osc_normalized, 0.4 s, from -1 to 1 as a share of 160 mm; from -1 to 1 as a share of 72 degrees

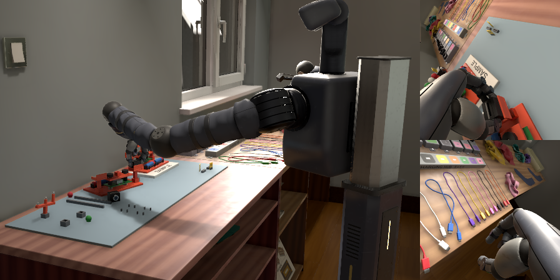R 569 -499 212, -4 -8 -100, 81 -59 1, 13, tips 15 27 124, 15 66 126, 7 44 74, -10 40 66, -22 39 60. L 678 255 89, 13 2 -99, -17 99 0, 27, tips 13 -25 124, 23 -67 125, 7 -68 124, -10 -42 56, -22 -42 51. Base. Camera -816 1217 551, 73 -65 -21, -66 -75 2

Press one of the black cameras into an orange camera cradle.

[0.000, 0.000, 0.000, 0.000, 0.000, 0.000, 0.75, 0.000, 0.000, 0.000, 0.000, 0.000, 0.000, 0.000, 0.000, 0.000, 0.000, 0.000, 0.000, 0.000, 0.000, 0.000, 0.002, 0.001, -0.031, 0.000, 0.000, 0.000, 0.74, 0.000, 0.000, 0.000, 0.000, 0.000, 0.000, 0.000, 0.000, 0.000, 0.000, 0.000, 0.000, 0.000, 0.000, 0.000, 0.000, 0.000, 0.000]
